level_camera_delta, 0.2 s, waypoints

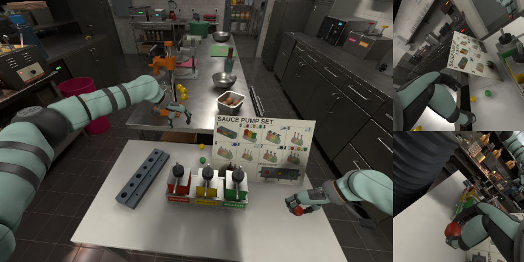R 336 553 223, 0 100 0, -97 0 24, 26, tips 13 18 104, 20 57 105, 5 56 105. L -71 427 520, 0 100 0, -91 0 -41, 59, tips 13 -3 104, 20 -75 105, 5 -75 105. Base. Head 6 41. Camera 720, 0 67 74, 100 0 0

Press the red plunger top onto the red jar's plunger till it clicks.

R452481516500493501485t501516496i499493498m500492497 L500500500500500500501t500501500i500500500m500500500 B500500500 E500500
